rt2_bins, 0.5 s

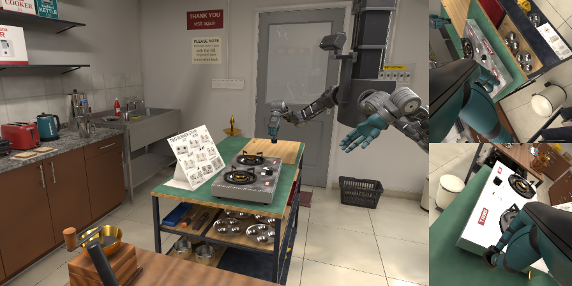R 458 -116 1048, -1 0 -100, 47 88 -1, 0, tips 15 36 124, 16 57 125, 7 45 63, -10 43 56. L 347 642 1204, 71 29 -64, -3 92 38, 96, tips 15 12 123, 21 -106 124, 4 -106 125, -13 -107 122. Base. Camera 893 1646 1496, -3 -97 -26, -100 3 0

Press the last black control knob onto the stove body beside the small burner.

0 161 214 120 127 128 141 255 128 128 128 128 128 128 128 128 128 128 128 128 128 128 128 128 128 128 0 128 128 128 128 128 128 128 128 128 128 128 128 128 128 128
